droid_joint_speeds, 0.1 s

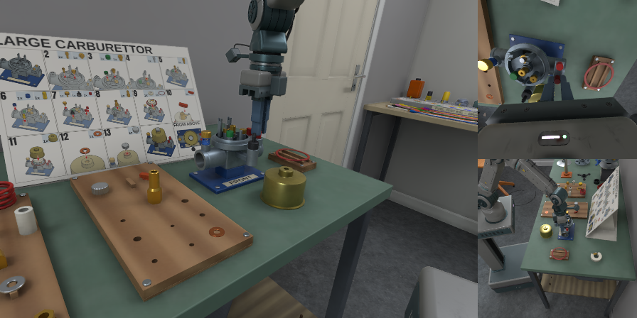R joints 26 30 -11 96 7 54 -36, 495 -296 90, 0 0 -100, -5 -100 0, 12. Torso joints 484. Camera 236 237 243, 46 -81 -36, -85 -52 7

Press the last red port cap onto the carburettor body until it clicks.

[0.01, 0.05, 0.01, 0.02, 0.01, -0.06, -0.01, 1.00, -0.001]
